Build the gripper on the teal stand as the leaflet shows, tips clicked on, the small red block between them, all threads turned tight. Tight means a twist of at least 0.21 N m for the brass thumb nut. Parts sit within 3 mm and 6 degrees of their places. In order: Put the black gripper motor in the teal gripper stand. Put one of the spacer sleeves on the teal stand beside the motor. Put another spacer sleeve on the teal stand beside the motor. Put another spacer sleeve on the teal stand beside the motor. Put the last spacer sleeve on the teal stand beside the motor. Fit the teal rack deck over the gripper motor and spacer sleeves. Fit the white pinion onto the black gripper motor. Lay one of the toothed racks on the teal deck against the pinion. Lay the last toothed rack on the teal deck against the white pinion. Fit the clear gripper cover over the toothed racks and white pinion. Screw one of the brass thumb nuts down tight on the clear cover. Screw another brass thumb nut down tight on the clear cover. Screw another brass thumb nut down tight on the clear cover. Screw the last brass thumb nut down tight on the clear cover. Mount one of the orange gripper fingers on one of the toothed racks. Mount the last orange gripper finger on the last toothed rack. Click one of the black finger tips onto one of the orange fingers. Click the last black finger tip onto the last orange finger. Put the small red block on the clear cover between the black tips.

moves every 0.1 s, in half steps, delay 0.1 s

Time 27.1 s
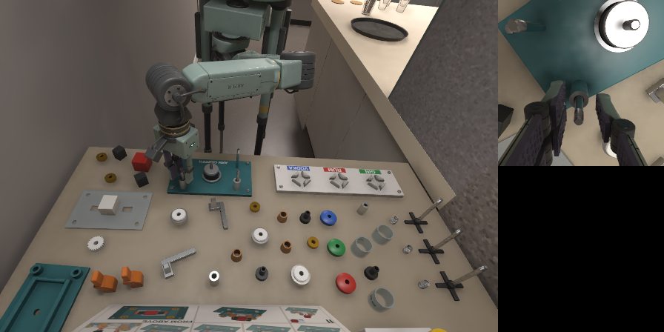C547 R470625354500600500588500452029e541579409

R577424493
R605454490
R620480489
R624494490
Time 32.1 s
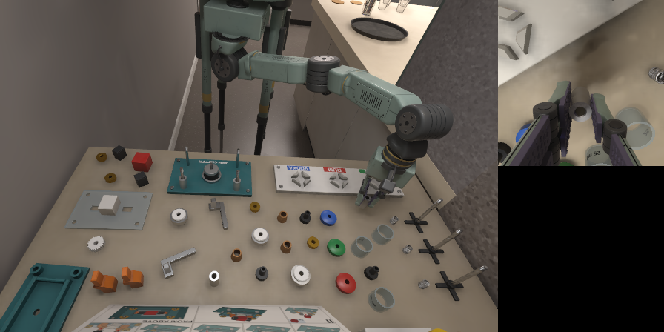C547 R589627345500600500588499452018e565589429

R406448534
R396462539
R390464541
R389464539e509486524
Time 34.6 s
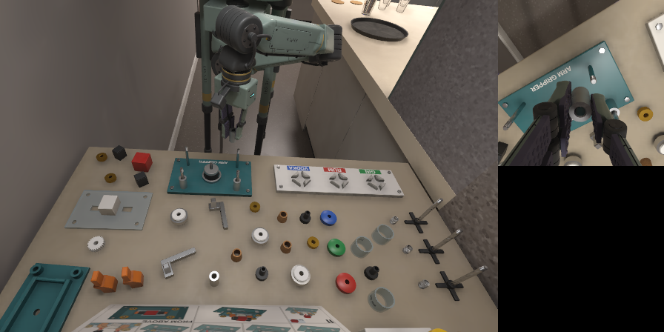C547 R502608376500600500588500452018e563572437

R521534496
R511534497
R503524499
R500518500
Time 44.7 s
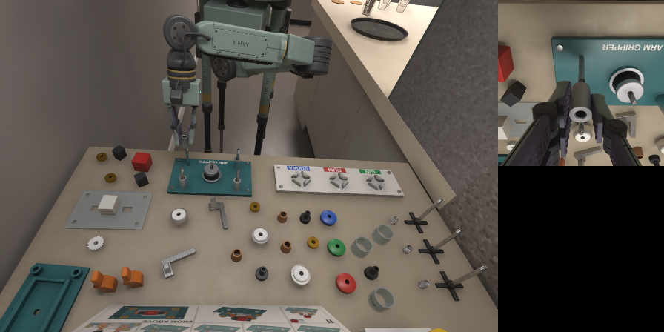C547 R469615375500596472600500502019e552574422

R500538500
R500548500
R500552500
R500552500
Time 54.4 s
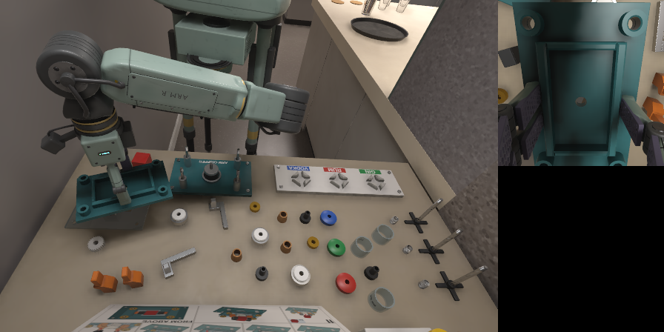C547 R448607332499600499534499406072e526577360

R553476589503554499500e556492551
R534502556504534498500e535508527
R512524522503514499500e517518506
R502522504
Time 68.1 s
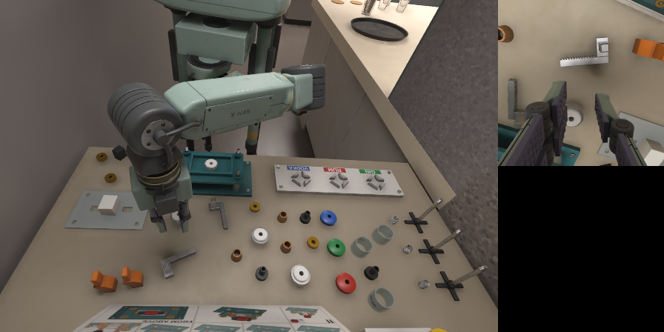C547 R474613308500600501408500461028e537571372

R489568446497490501500
R495564474
R497544493
R500520500498500499500
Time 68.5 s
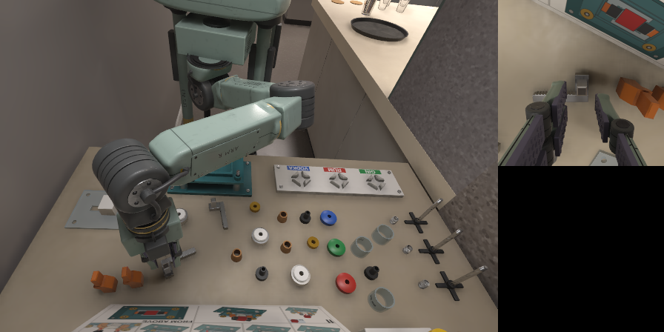C547 R471626298500600501411500455028e532577364

hold
hold
hold
R500510500e501496503
R498520499500498500500
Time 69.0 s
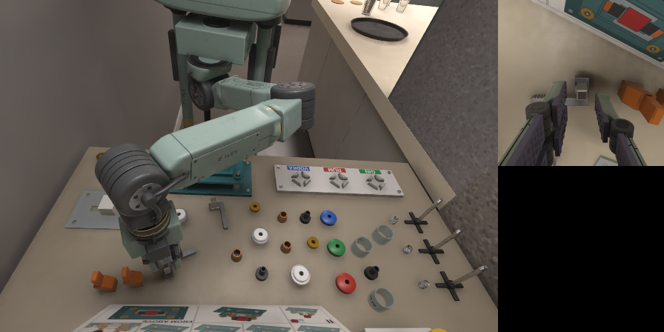C547 R471627298500600500411500455028e532578364

R498532499
R498538499
R500534500
R500524500
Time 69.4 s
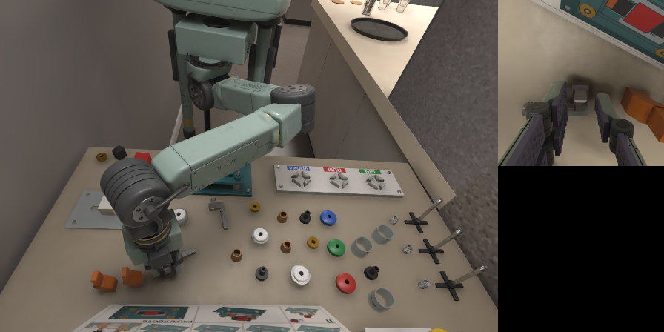C547 R471634298500600500411500454028e533579363

R500514500
hold
hold
R499500502500500500479
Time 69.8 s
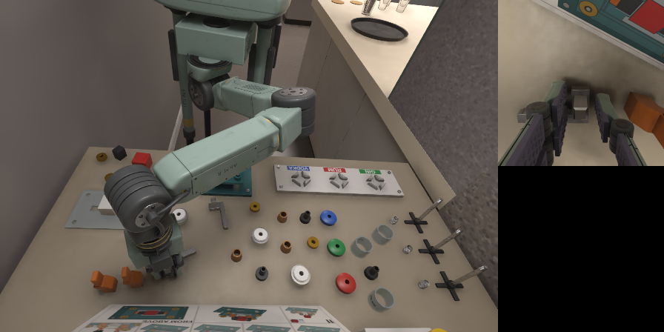C547 R471637298500600500411500454028e533581363

hold
R500500500
hold
hold
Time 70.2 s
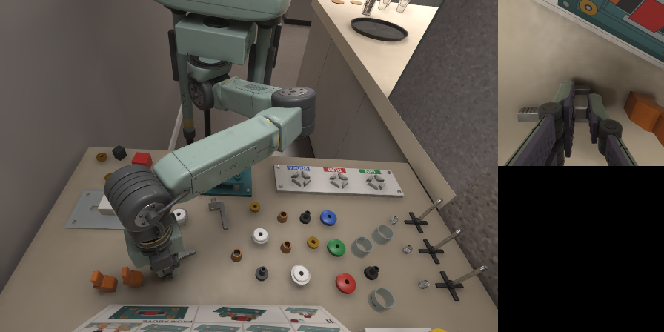C547 R471637298500600500411500454012e533581363

hold
hold
hold
R500482500
R501462503
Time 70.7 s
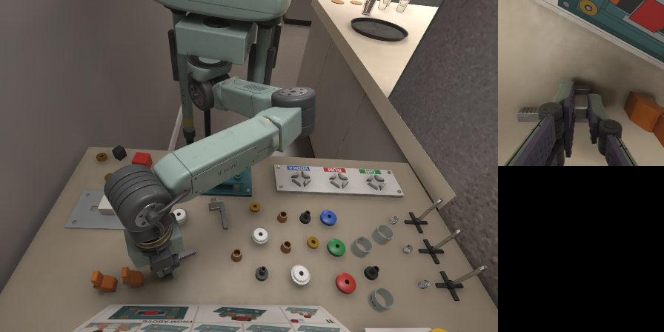C547 R471636298500600500411500454012e533581363

R500436519500502500500
R501422540500506500500
R502428569500514500500
R502442595502518501500
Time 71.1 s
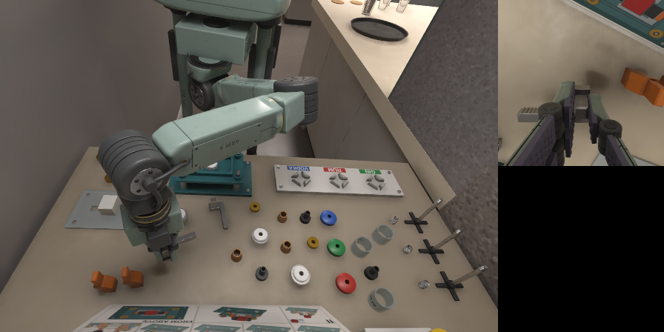C547 R471623304500600500410500457012e534575366

R501456609502520501500e544498543
R502458612503520499500e542510538
R502460612503520499500
R502460614503520499500
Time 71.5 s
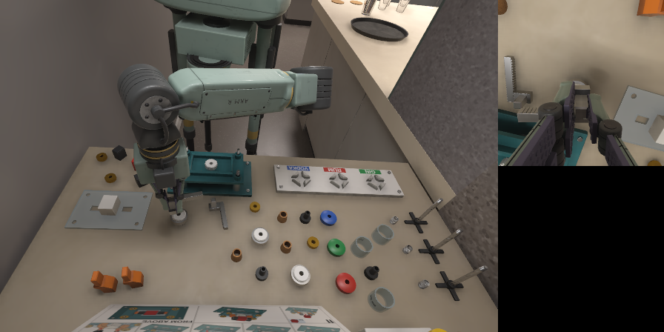C547 R471613327500600499404500471012e543573376

R502462612503520499500
R501460613503522499500
R501462613504522500500e522494540
R502472612504520500500e521484550
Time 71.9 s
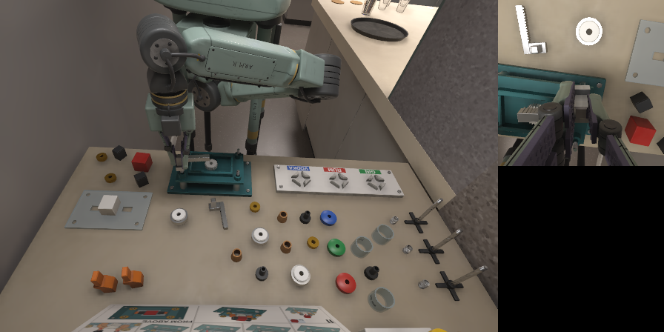C547 R472605351500600499401500486012e549572386

R501506590503516499500e522494544
R500540566503512499500e522514525
R500552535504508500500e517526506
R500542512e512522500
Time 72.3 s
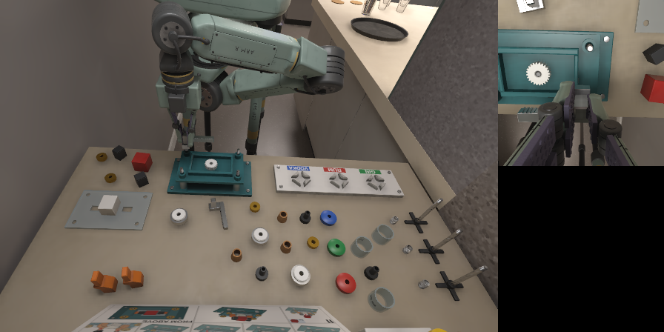C547 R472608368501600500400501497012e554571395

R501522503e506512499
Re503504499
hold
hold
R512500491
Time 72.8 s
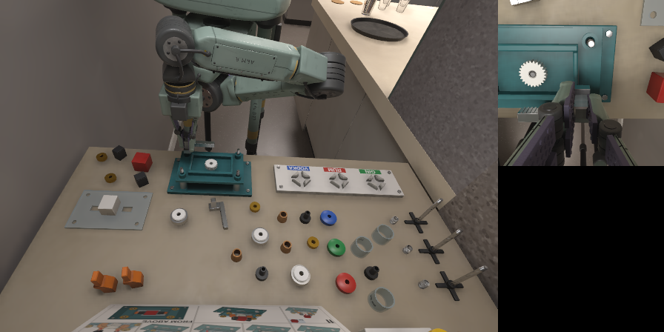C547 R472612368500600501400500497012e555574395

R526502485
R527518484
R519536488498500499500
R509534494
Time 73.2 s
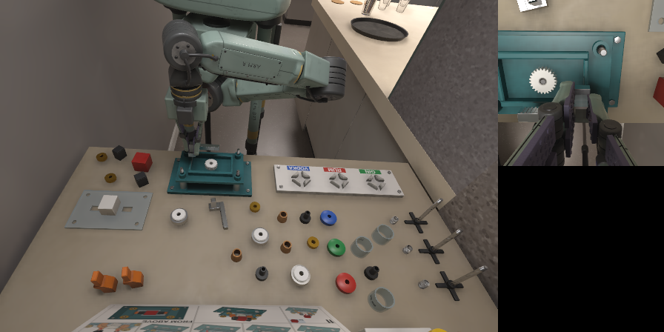C547 R476614366500600501400500497012e557578396

R503522499e506506506
R500514500
R500512500
hold
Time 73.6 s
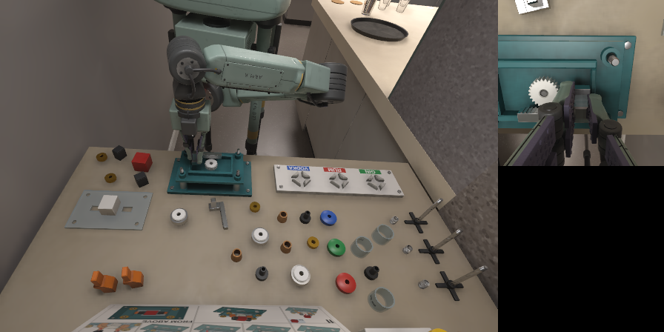C547 R477620365500600500400500497012e559581396

hold
hold
hold
R500504500
R500508500
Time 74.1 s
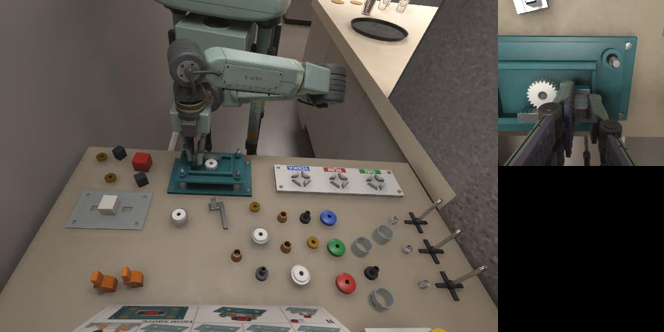C547 R477621365500600500400500497012e559581396

R500508500
R500506500
R500504500
hold
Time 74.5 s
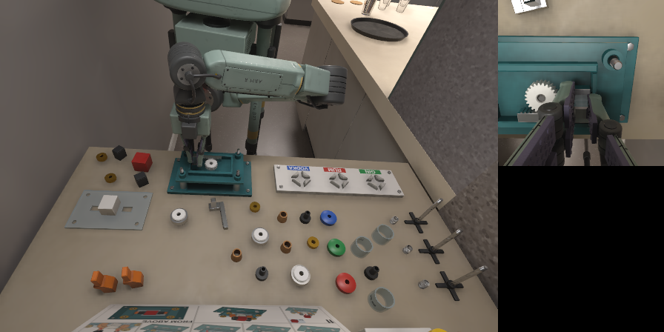C547 R477622365500600500400500497012e559582396

hold
R500500500500498500510
R500500500500498500509
R500500500500500500500
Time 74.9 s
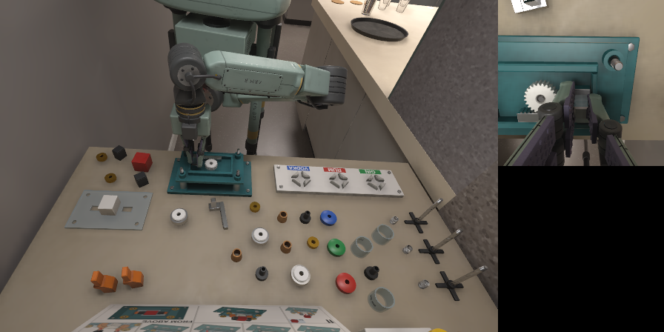C547 R477623365500600500400500497014e559582396

hold
R500496500
R500482500
R500462500500498500500
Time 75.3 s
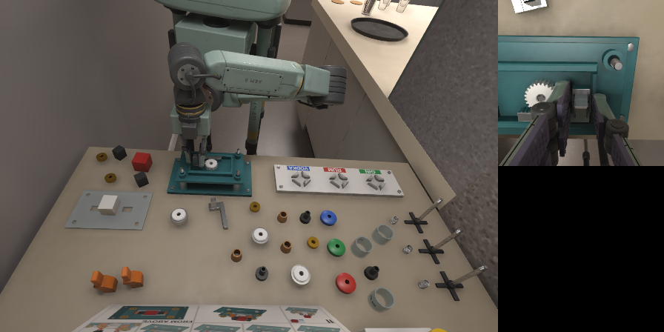C547 R477622365500600500400500497021e559582396

R504442493500484500500
R509432482500464500500e487446525
R517448473500444500500e490450531
R520474468500432500503e496480514
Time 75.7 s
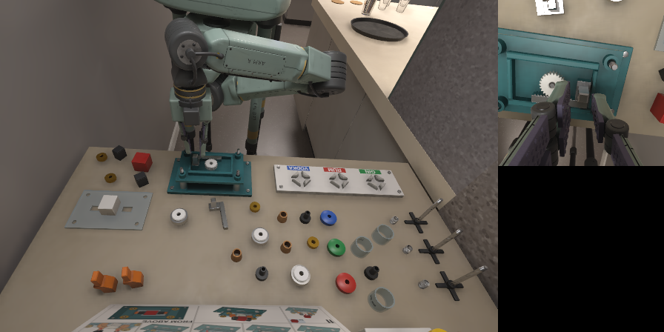C547 R478610363500600500402500479021e557575399

R520496463500426500500e499494506
R521504462500424500500e501504498
R522510464500424500500e502502501
R520512463500424500500e503508495
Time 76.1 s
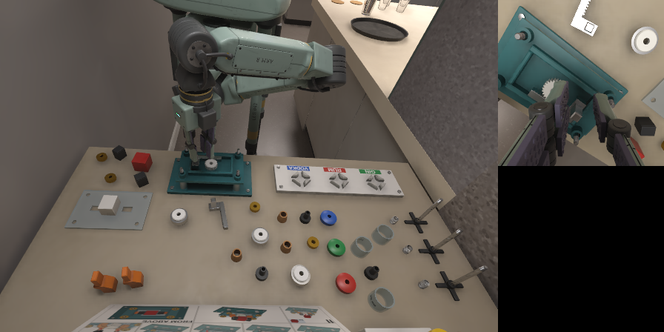C547 R483608355500600500427500431024e557572401

R520512463498426499500e501504498
R520514463498426499500e501498503
R521520466500426500500e503506499
R522530464500424500503e504514493
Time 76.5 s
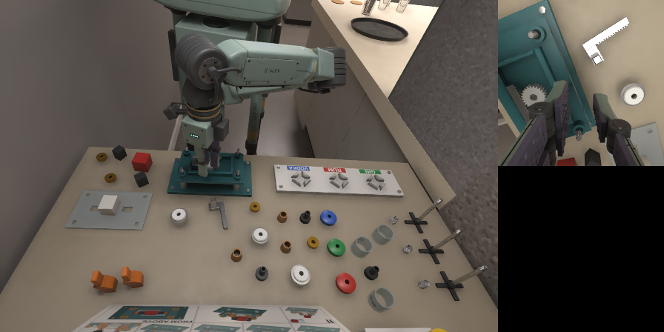C547 R487612347500600500474500403024e557573400

R518550467498432499500e506512499
R514562473498444499500
R509560485498466499500
R503546495497488501500
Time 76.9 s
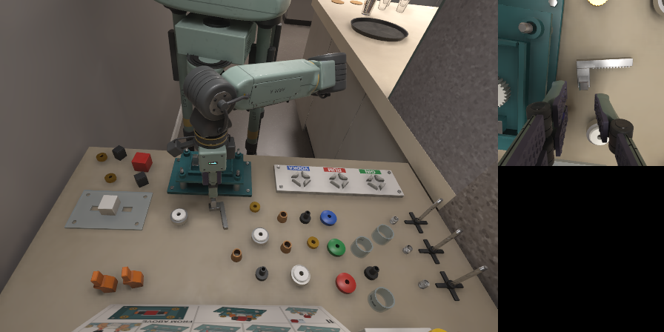C547 R491622341500600501520501402027e558575400

R500526500499498502500
R500506500500500500500
hold
hold
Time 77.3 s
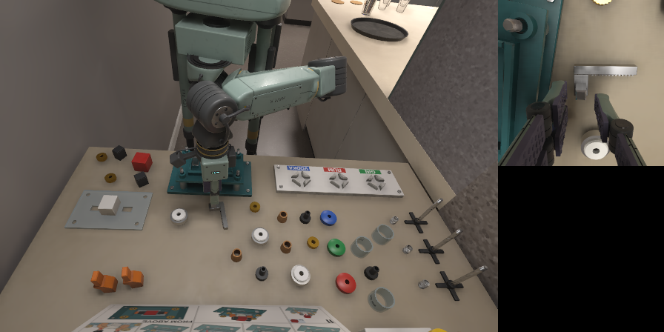C547 R491627341500600500523500403027e559577400

R500510500
R500520500
R500530500
R500536500
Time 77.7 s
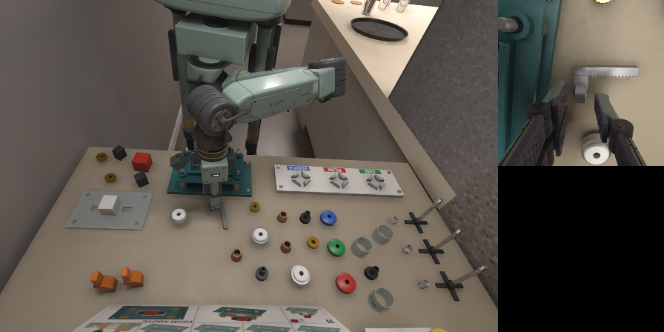C547 R491630340500600500523500403027e559578400

R499534502
R500526500
R500512500
hold
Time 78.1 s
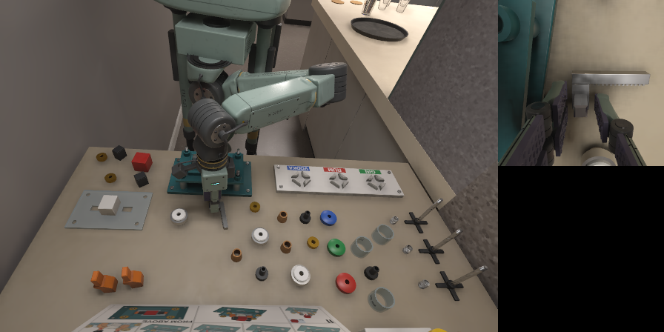C547 R491636341500600500523500403027e560581399

hold
R500500500500500500480
hold
hold
hold
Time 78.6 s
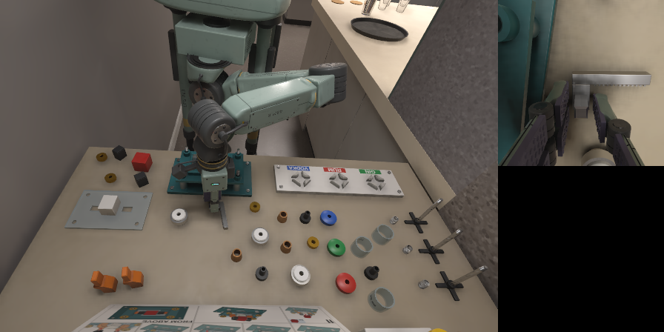C547 R491636341500600500523500403020e560581399

hold
hold
hold
hold
R500482500
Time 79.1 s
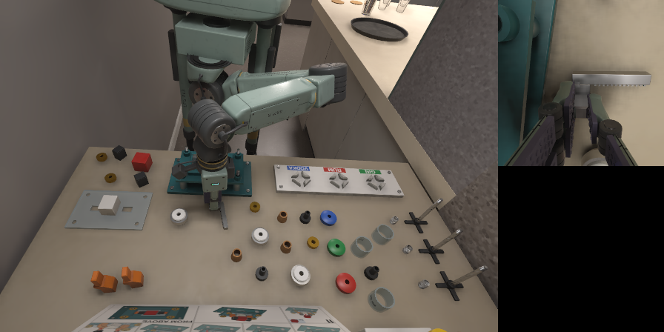C547 R491636341500600500523500403012e560581399

R501462503500504500500
R504432509500518500500
R506414518500536500500
R507416528500554500500
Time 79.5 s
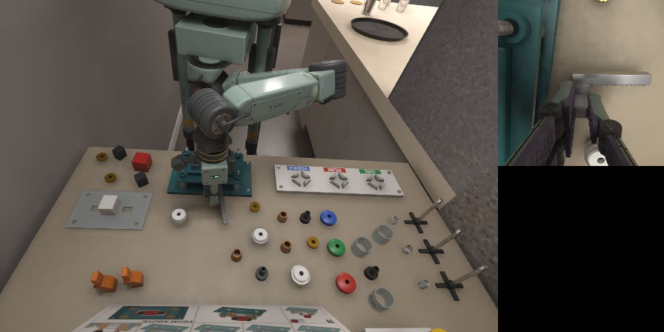C547 R491629341500600500517500402012e559579400

R508430536500568500500
R511444540501576498500e509514508
R511456540501576498500e506496520
R509466539501574498500e503482533
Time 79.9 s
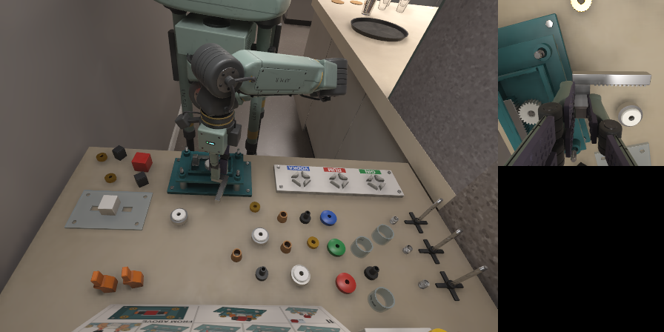C547 R493613348500600499471499404012e561580402

R509468539500576500500e504484535
R509470539502574501500e504486535
R512472538503574499500e504486535
R510478537501574498500e504494531
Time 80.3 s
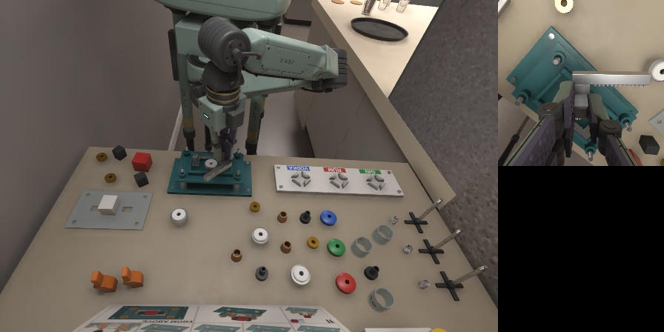C547 R495606357500600500425499433012e562577410

R509486539500574500500e506500532
R508510536500568500500e510508537
R507534530500558500500e512516533
R505544519500536500500e508510533
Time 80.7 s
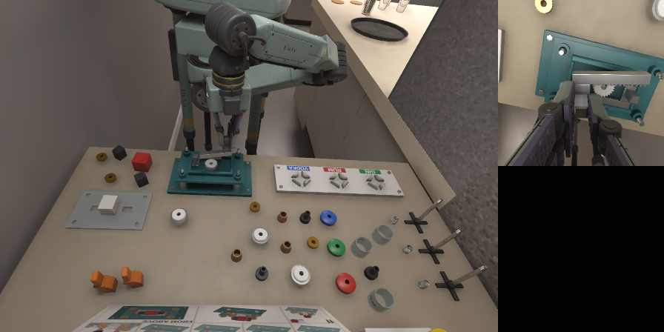C547 R497604365500600500402500481012e563576417

R503540507500514500500e502496532
R502524501e497490520
Re498494508
hold
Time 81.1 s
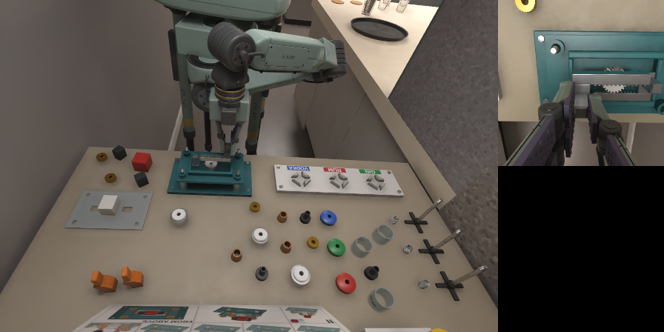C547 R498612367500600500400500497012e564577423

hold
R500508496
R501520491
R501528491
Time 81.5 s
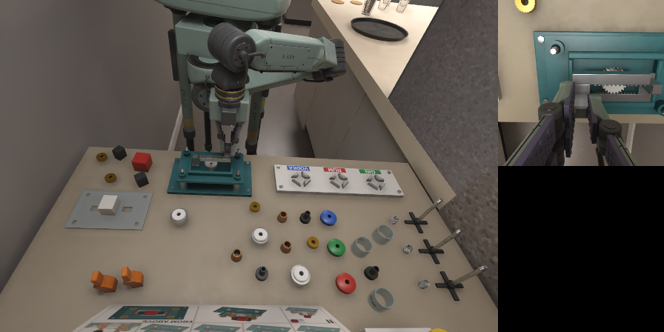C547 R498613367500600500400500497012e564577423

R500528493
R499522497
R500514500
R500510500
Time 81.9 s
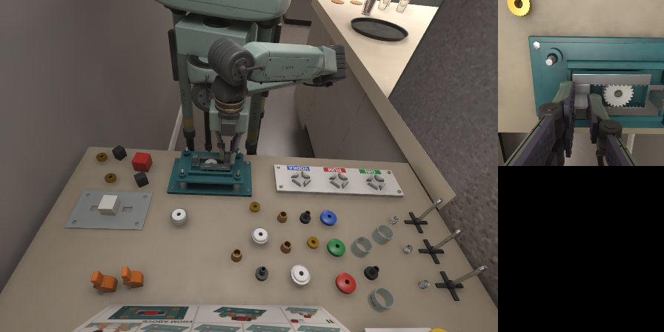C547 R498619365500600500400500497012e565580422

R500508500
hold
R500502500
R500500500
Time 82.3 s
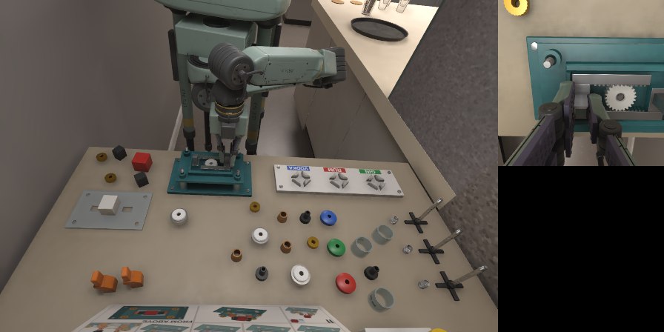C547 R498620365500600500400500497012e565581422

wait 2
R500502500
R499506502
R499508502
R500506500
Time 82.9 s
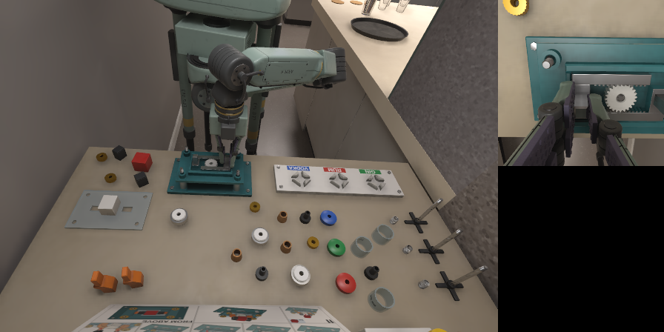C547 R498621366500600500400500497012e565581422

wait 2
R500500500
hold
R500500500502500501510
R500500500502500501509e498494503
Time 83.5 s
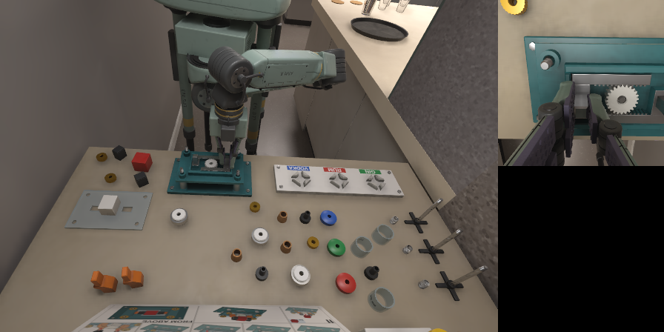C547 R498622365500600500400500497012e566582422

hold
hold
R500496500
R500480500
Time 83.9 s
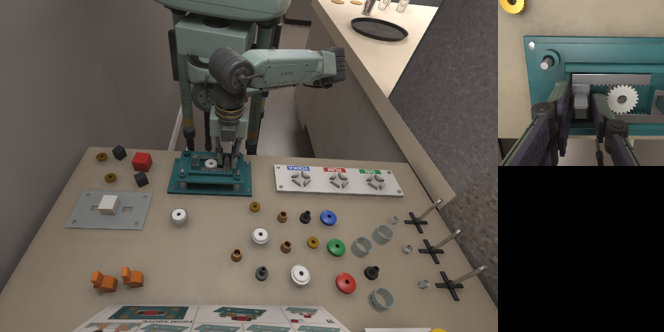C547 R498622366500600500400500497021e565581422

R498460499
R484436495500490500500
R472422488500482500503e476450471
R477446491500486500500e487484459
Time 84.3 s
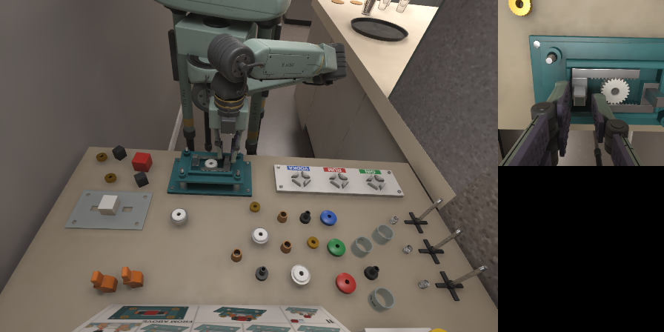C547 R497614365499600500400500494021e564577421

Re502522459
R498500499500498500505e509540459
R471502487500482500500e489502453
R425500465500452500507e464458433
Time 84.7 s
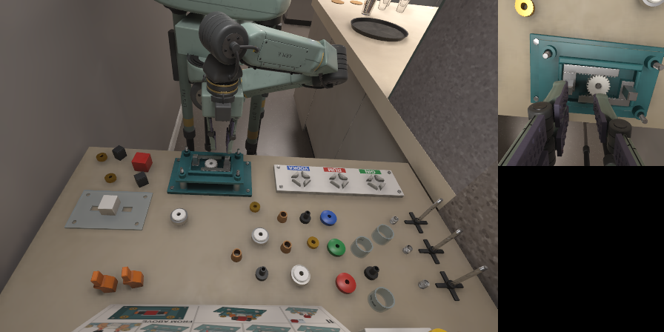C547 R494607364500600500401500488027e563578413

R395504454501432498500e444454400
R387510451500428500508e437470386
R387514451499426502500e429478390
R385514450499424502509e420492385
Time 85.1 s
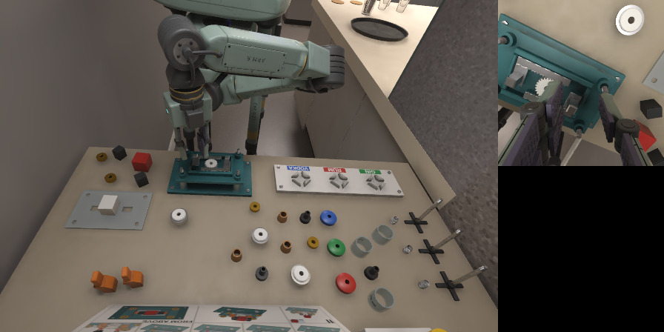C547 R475608355500600501414501448037e553570394

R385514450497426501500e415500391
R383514449497426501508e408504398
R385516450499426502500e403516405
R386520453499426502504e401516417
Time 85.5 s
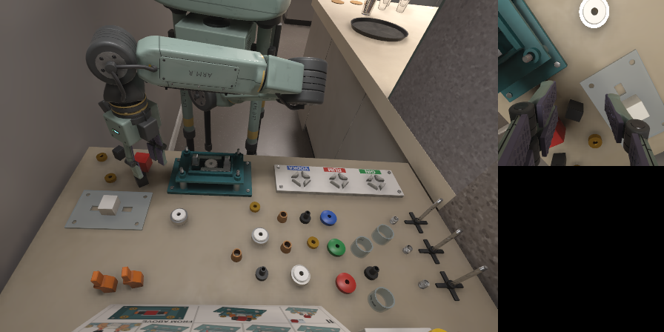C547 R451611345501600500454501411050e534569371

R401538458499436502500e418516438
R429562470497454501500e445522456
R459568482497474501500e474546463
R482560491499488502500e493552472
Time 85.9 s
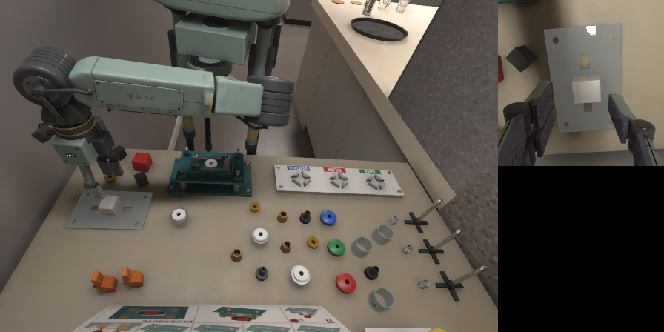C547 R431619336501600501497501400054e517572357

R497536498
R502516501
hold
hold
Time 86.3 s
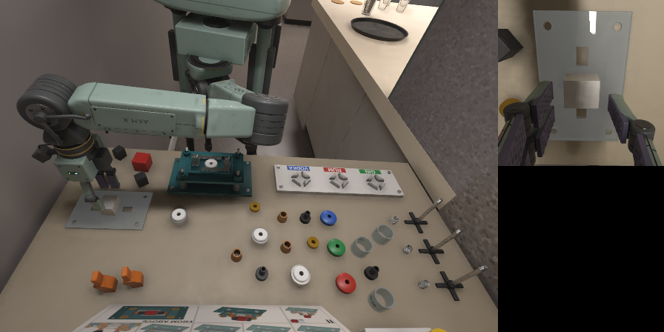C547 R428627335500600501503501400054e516579353

R499502497
R498510499
R498520499
R500532500
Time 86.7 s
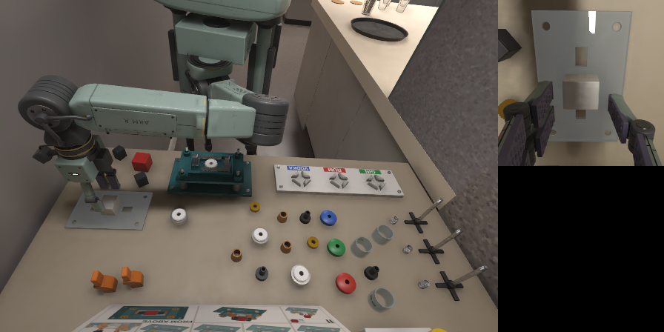C547 R428628335500600501503501400054e516580353

R500538500
R500534500
R500526500
R500514500
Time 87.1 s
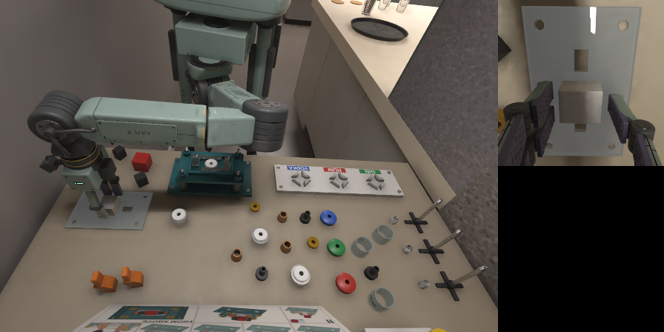C547 R428635335500600501503501400054e516583352

hold
hold
R500500500499500502477
hold
